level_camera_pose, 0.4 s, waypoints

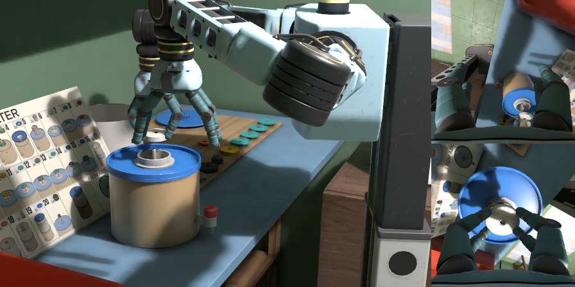R -123 419 1355, 1 100 1, 100 -1 9, 36, tips 19 -25 130, 19 27 131, -19 24 130, -19 -29 131. L -63 344 1089, 0 100 0, -99 0 13, 112, tips 18 66 131, 19 -66 131, -19 -66 131, -19 66 131. Base. Camera 640, 0 31 95, 100 -1 0
R469605589501600501600499509036t500500500i500500500m500500500r500500500 L484586522500600500401500513112t500500500i500500500m500500500r500500500 B500500500

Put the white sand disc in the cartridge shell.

R468604585500600500599500510021t500504499i500487497m500493498r500514497 L484586523
